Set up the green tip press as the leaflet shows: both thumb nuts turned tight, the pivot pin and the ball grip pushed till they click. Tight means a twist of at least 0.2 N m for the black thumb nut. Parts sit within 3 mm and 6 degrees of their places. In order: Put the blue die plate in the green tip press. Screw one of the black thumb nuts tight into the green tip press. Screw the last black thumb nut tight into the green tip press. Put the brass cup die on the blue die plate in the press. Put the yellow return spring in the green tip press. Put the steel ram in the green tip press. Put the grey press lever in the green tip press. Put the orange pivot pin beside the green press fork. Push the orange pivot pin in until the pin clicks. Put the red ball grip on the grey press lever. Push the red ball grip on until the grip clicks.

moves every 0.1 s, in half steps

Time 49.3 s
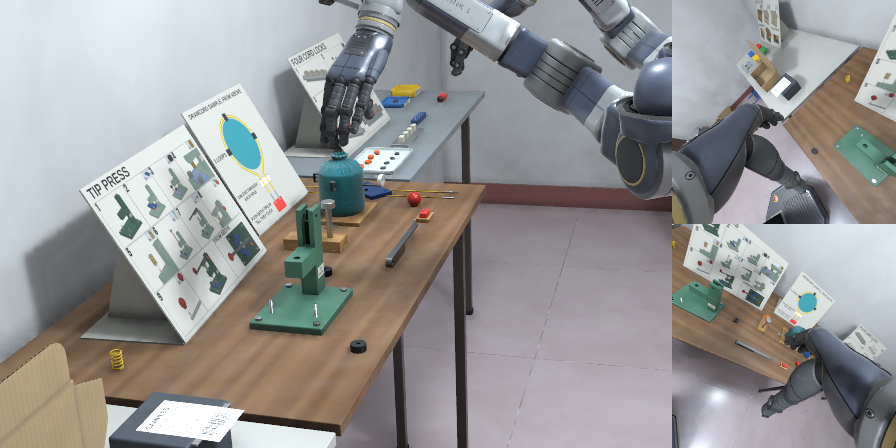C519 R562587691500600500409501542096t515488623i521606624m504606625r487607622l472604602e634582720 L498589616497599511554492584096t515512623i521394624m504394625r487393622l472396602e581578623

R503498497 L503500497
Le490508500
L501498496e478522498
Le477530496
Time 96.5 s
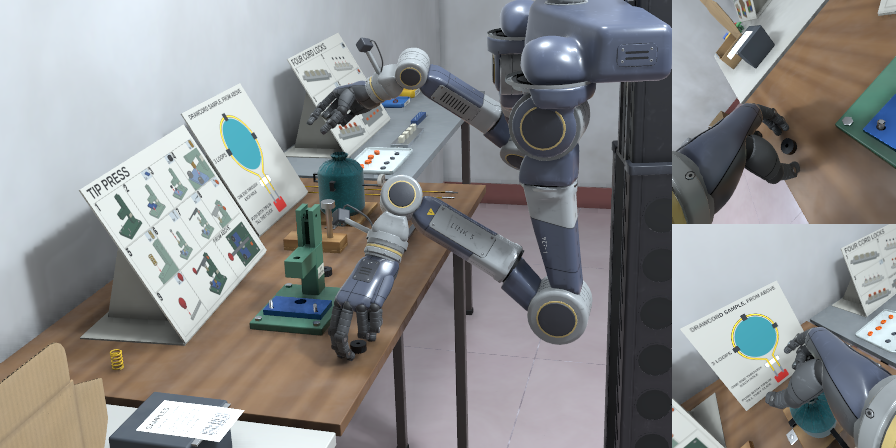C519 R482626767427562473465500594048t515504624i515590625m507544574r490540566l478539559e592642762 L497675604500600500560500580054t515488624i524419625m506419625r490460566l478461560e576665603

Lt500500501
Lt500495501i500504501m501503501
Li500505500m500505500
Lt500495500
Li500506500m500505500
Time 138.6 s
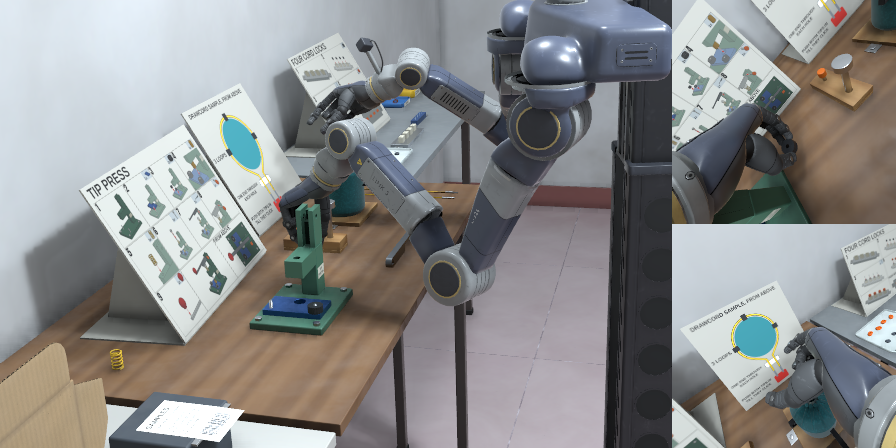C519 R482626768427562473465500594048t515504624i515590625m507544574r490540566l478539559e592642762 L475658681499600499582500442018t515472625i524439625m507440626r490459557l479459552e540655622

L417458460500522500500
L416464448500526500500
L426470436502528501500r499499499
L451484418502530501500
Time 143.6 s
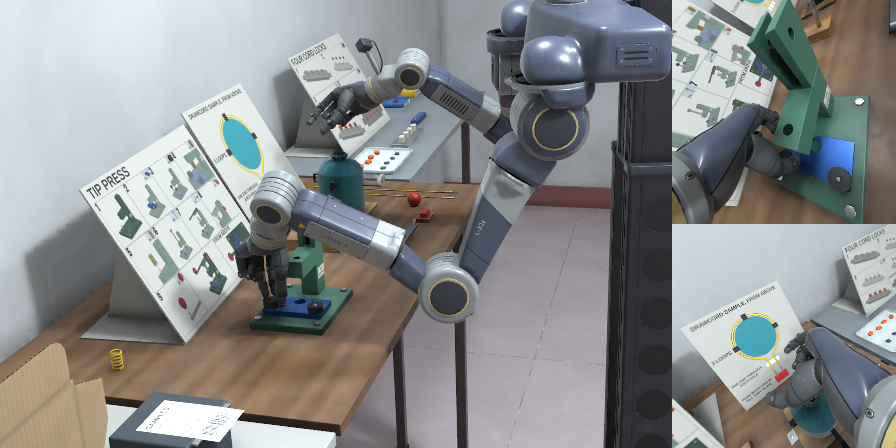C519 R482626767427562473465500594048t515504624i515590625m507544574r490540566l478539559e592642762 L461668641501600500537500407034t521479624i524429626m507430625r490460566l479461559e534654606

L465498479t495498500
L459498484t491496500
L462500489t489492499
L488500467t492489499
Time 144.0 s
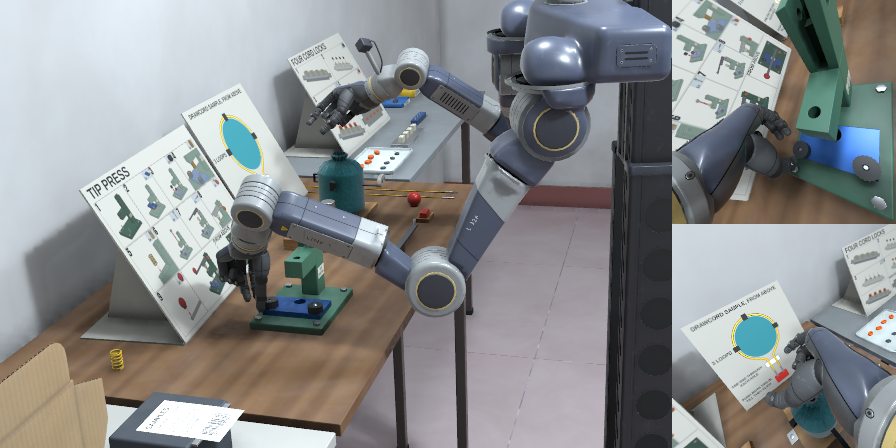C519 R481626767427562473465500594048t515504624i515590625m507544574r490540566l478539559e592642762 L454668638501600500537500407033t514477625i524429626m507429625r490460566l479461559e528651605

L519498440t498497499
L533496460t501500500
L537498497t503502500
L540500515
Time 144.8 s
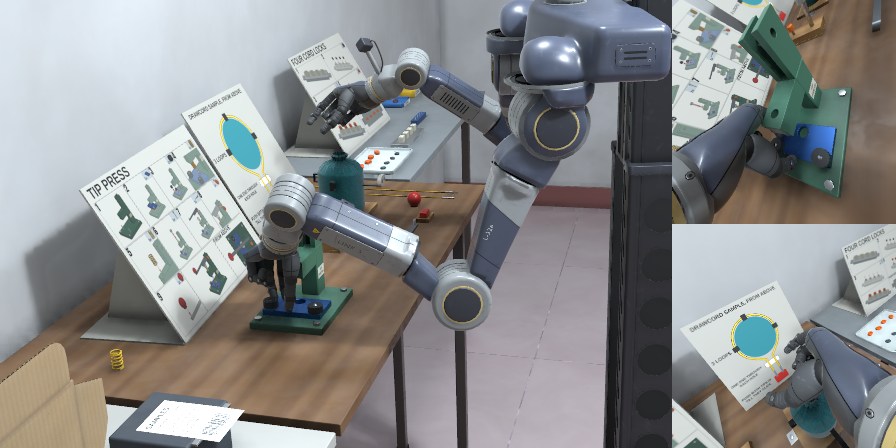C519 R482626767426562473465500594048t515504624i515590625m507544574r490540566l478539559e592642762 L467668636500600500538501407032t515477624i524432625m506427626r490460566l479461559e538657604

L478502555i500499501m500507499
L470500533i500498500m500501499
L474498497m500499500
L473500483
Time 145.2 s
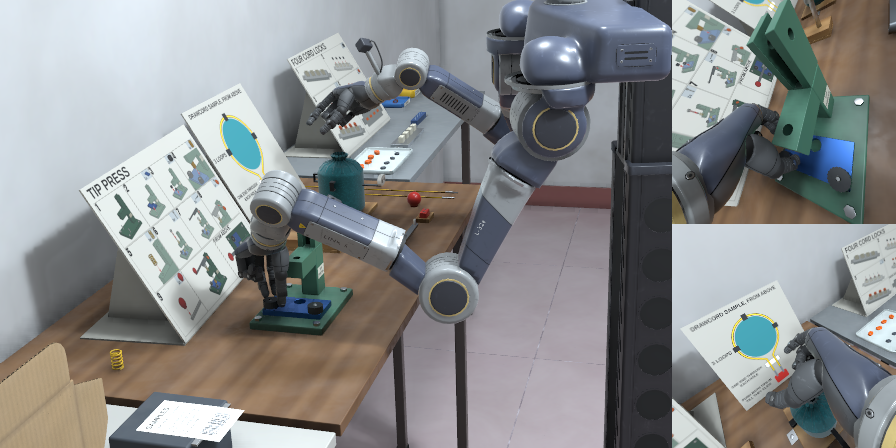C519 R482626767427562473465500594048t515504624i515590625m507544574r490540566l478539559e592642762 L461668641501600500537500407034t521479625i524430625m506430625r490460566l479461559e534654605

L464500478
L459498484t491496499
L462500489t490492499
L490500468t493490498
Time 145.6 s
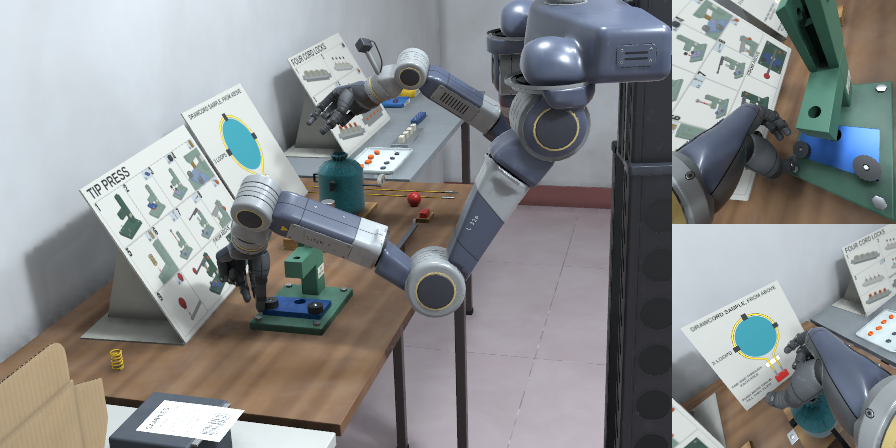C519 R481626767427562473465500594048t515504624i515590625m507544574r490540566l478539559e592642762 L454668638501600500537500407033t514477624i524430625m506430625r490460566l479461559e528651605

L519498440t499497500
L533496460t502500500
L537498497
L540500515t502501500i500502500
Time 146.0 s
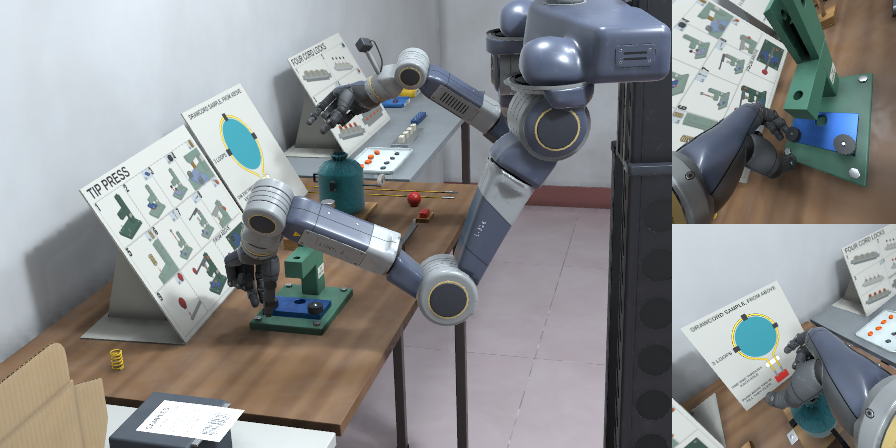C519 R482626767427562473465500594048t515504624i515590625m507544574r490540566l478539559e592642762 L459668632499600501538501408035t515476624i523423626m506430625r490460566l479461559e532654603

L544502516i501506499
L542500512i500509499
L542500509i500507499
L527502502i500502500m501508498
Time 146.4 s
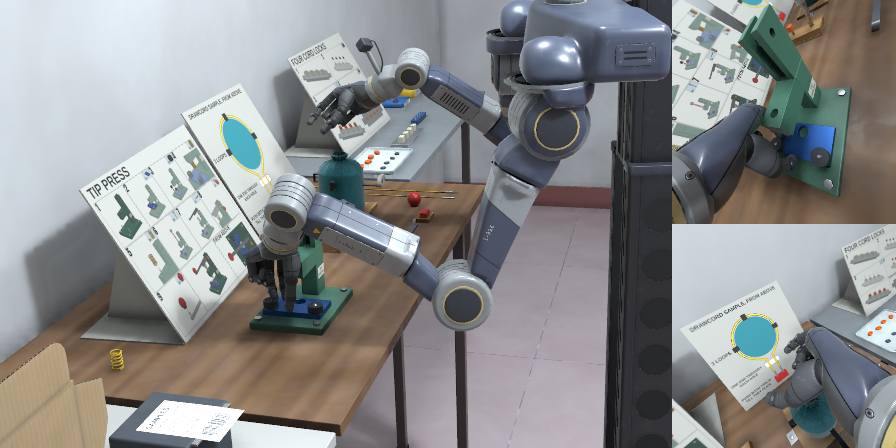C519 R482626768427562473465500594048t515504624i515590625m507544574r490540566l478539559e592642762 L467668635499600500538501407034t515476624i524431625m506424626r490460566l479461559e538657604

Li500499500m500508498
L501500498i500498501
Lm499505499
L500500503i500499501m499505499
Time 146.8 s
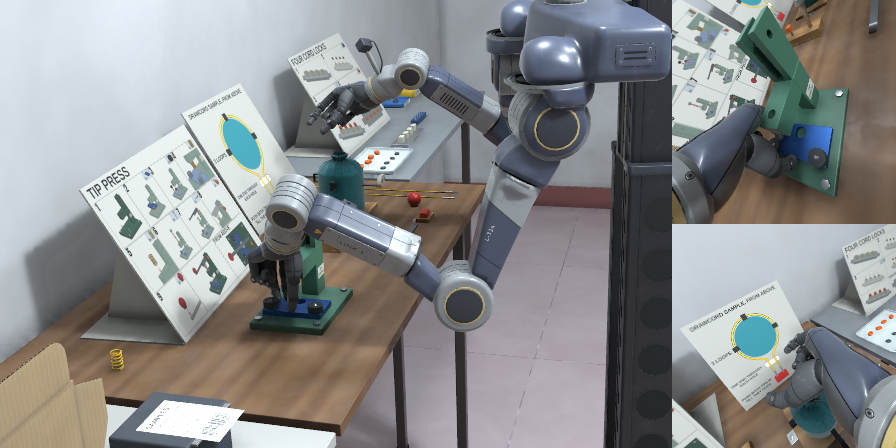C519 R482626768427562473465500594048t515504624i515590625m507544574r490540566l478539559e592642762 L468668635500600500538500407032t515476624i524430626m506429625r490460566l479461559e539657604

L486500530i500499500
L471498551m500504499
L470498530i500500499m500499500
L475500495m500497501
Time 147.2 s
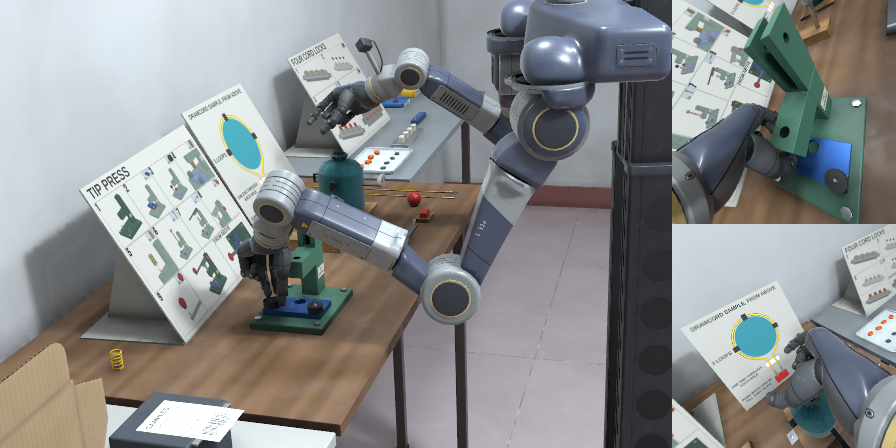C519 R482626767427562473465500594048t515504624i515590625m507544574r490540566l478539559e592642762 L463668642501600500537500407032t517478624i524429625m506432625r490460566l479461559e534655605

L471500481
L463500479t495499500
L457500486t491498500
L464500491t490492500
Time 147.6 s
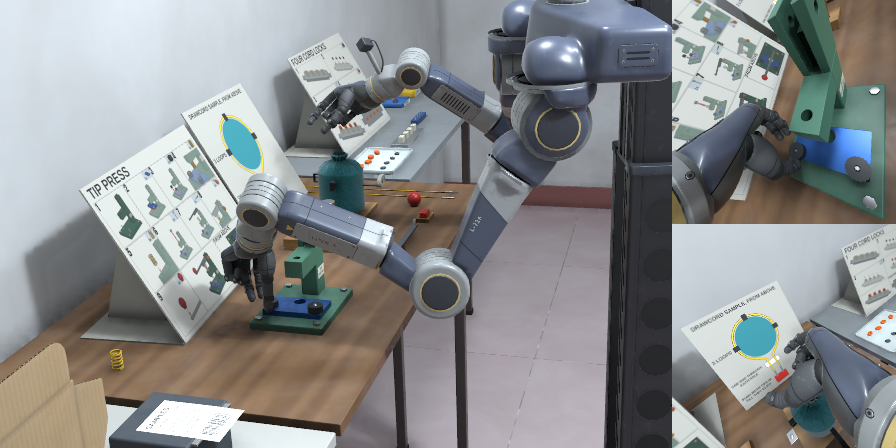C519 R482626767426562473465500594048t515504624i515590625m507544574r490540566l478539559e592642762 L456668639500600500538500407040t518484625i524429625m506430625r490460566l479461559e530652605

L491500467t493490499
L519498440t499497500
L533496460t501500500
L537498497t503501500
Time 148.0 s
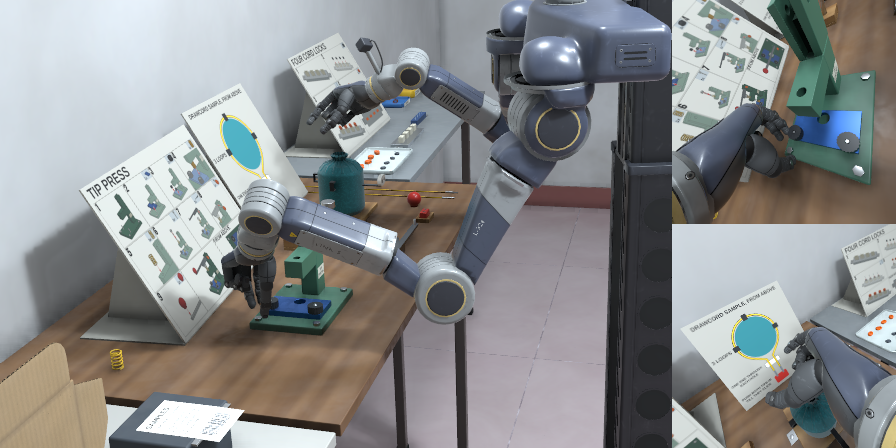C519 R482626767427562473465500594048t515504624i515590625m507544574r490540566l478539559e592642762 L458668631499600501538501408033t514476625i523425626m506430625r490460566l479461559e531653602

L538500513t502501500
L543500517i501507500
L542500512i500509500
L541502513i500508500m501504499
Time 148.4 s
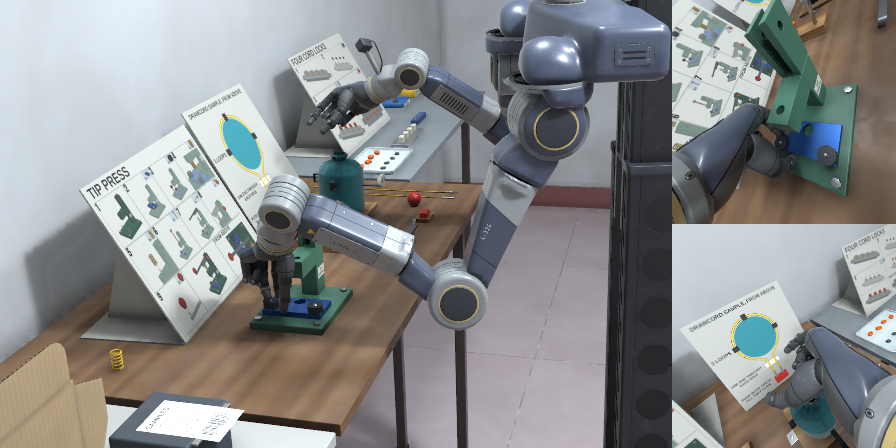C519 R482626768427562473465500594048t515504624i515590625m507544574r490540566l478539559e592642762 L466668635499600501538501407035t515477624i524430626m506423627r490460566l479461559e537656603

L510502535i500501500m501508498
L479500553m501507498
L470500533i500498500m500501500
L474500497m500499500
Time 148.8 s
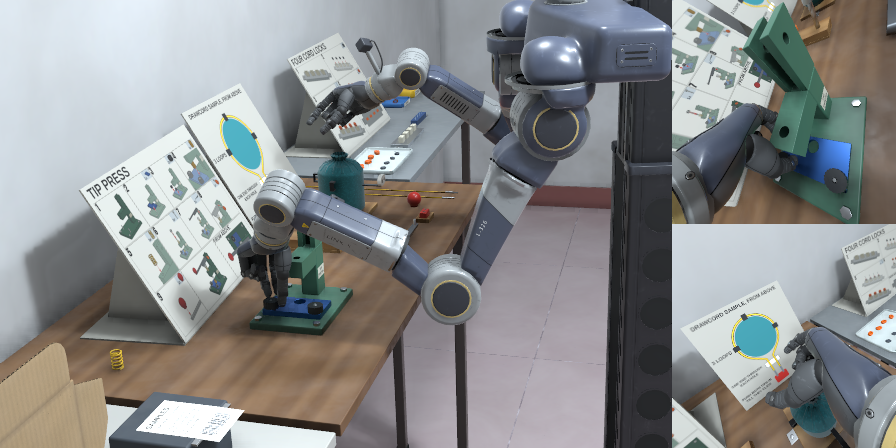C519 R482626767427562473465500594048t515504624i515590625m507544574r490540566l478539559e592642762 L463668642501600501537500407033t517478625i524430626m506431625r490460566l479461559e534655605

L471500481i500499500
L463500479
L459500487t491497499
L464500491t490491498
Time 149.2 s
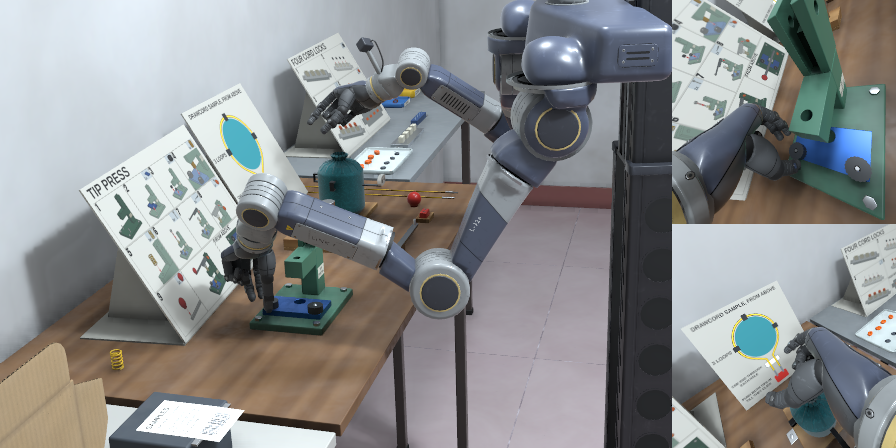C519 R482626767427562473465500594048t515504624i515590625m507544574r490540566l478539559e592642762 L455668639500600500538500407037t515481625i524430626m506430625r490460566l479461559e530652605

L491500467t493489498
L519498440t499497500
L533496460t502501501
L537498497
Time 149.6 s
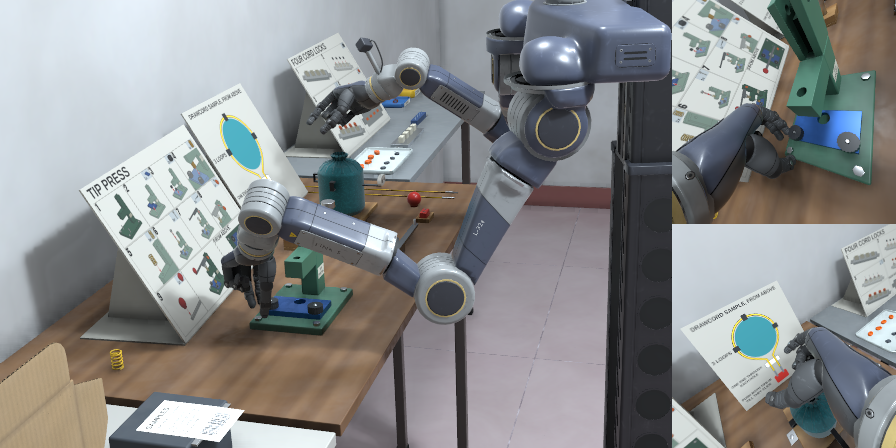C519 R482626767427562473465500594048t515504624i515590625m507544574r490540566l478539559e592642762 L458668631499600501538501408034t514476624i523426626m506430625r490460566l479461559e531653602

L538500513
L543502517i501507499
L542500512i500509498
L541502513i500508498
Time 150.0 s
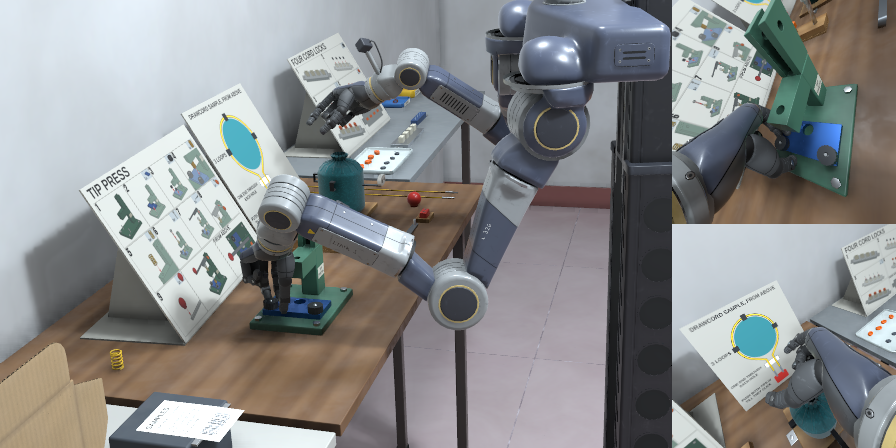C519 R482626768427562473465500594048t515504624i515590625m507544574r490540566l478539559e592642762 L466668635499600501538501407035t515477625i524431625m506423626r490460566l479461559e537656603

L510502535i500501500m501508499
L479500553i500498501m500507499
L470500533m500501500
L474500497
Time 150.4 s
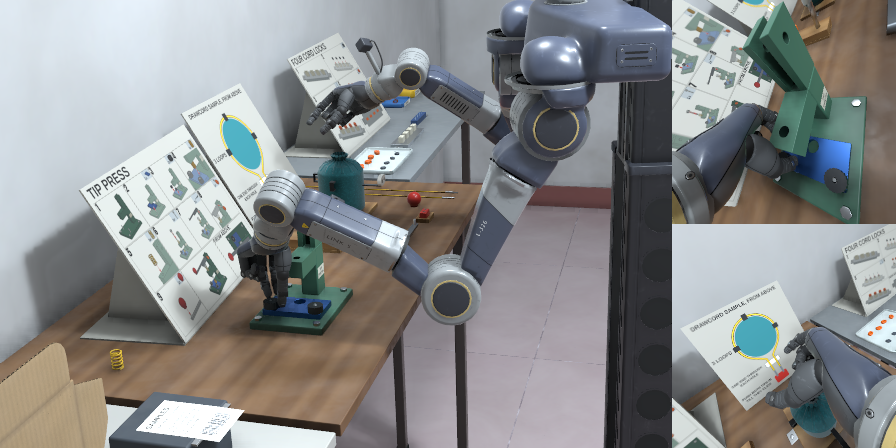C519 R482626767427562473465500594048t515504624i515590625m507544574r490540566l478539559e592642762 L462668641501600501537500407033t517479625i524430626m507431625r490460566l479461559e534655605

L473500483
L464500481m500499500
L459500487t491496499
L464500491t490491498
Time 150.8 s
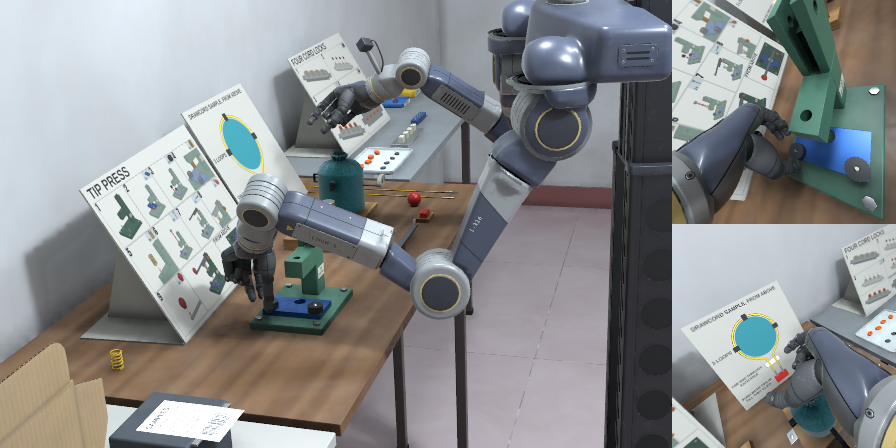C519 R482626767427562473465500594048t515504624i515590625m507544574r490540566l478539559e592642762 L455668639500600500538500407037t515481625i524430626m507430625r490460566l479461559e530652604

L490498465t494489498
L519498440t500497500
L533498460t502501501
L535498495
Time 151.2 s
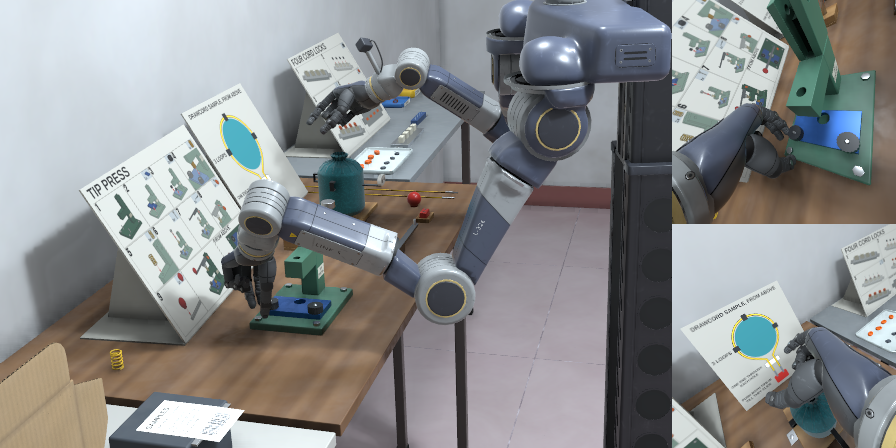C519 R482626767427562473465500594048t515504624i515590625m507544574r490540566l478539559e592642762 L458668631499600501538501408034t514476624i523426626m507429625r490460566l479461559e531653602

L538500513
L543502517i501507499
L542500512t501500500i501509499
L542500509i500508499
